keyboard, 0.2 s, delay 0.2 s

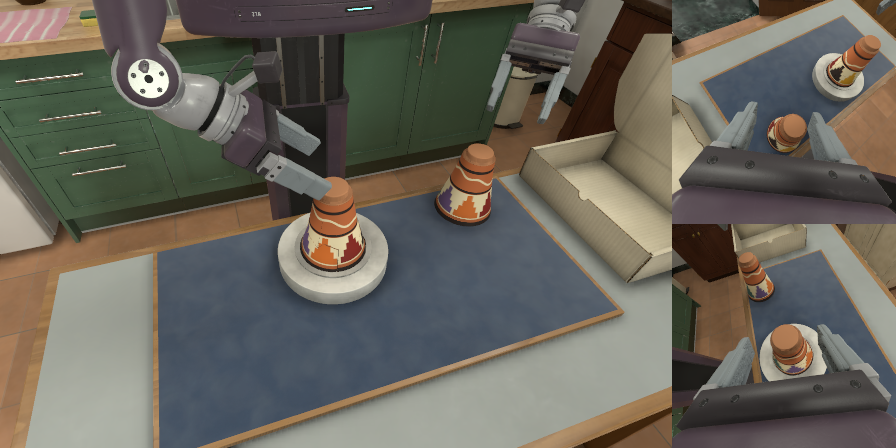R -28 336 433, 75 64 15, 18 1 -98, 87. L 297 327 575, -33 69 -64, -89 -1 45, 70. Camera 561, 1 72 69, 100 -1 0

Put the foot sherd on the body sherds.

R> a38 r12 s8 z7
